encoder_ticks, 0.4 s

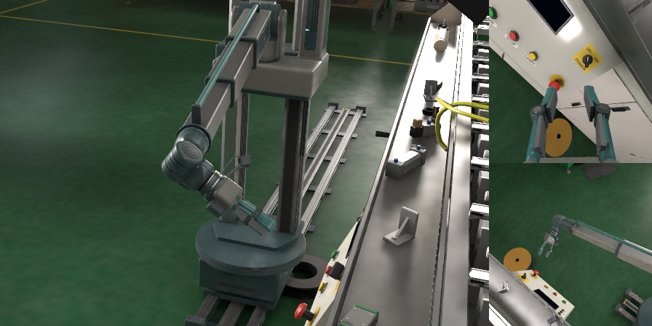R joints -7 83 269 248 56 -85 36, 997 298 864, -7 83 -56, 62 47 63, 40. Torso joints 624. Camera 2285 618 1583, -88 -25 -40, -30 95 4
1974,2990,269,248,2691,1086,2456,40,624

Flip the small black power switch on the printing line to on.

1931,2947,283,262,2812,1174,2489,40,624
